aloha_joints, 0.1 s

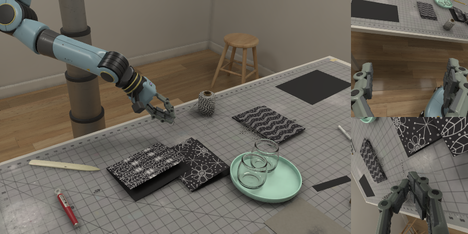R joints -1 33 78 59 -39 -127, 499 -435 80, 67 19 -72, -69 -19 -70, 0. L joints 22 34 73 86 -77 123, 563 331 264, 42 -73 -53, -77 -60 22, 104. Torso joints 622. Camera 665 -1280 635, -15 83 -54, 98 19 2
[0.386, 0.588, 1.275, 1.494, -1.345, 2.148, 1.00, -0.022, 0.571, 1.353, 1.033, -0.681, -2.210, 0.00, 0.622]

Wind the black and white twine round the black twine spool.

[0.386, 0.589, 1.274, 1.496, -1.345, 2.146, 1.00, 0.154, 0.491, 1.204, 0.915, -0.712, -2.186, 0.00, 0.622]
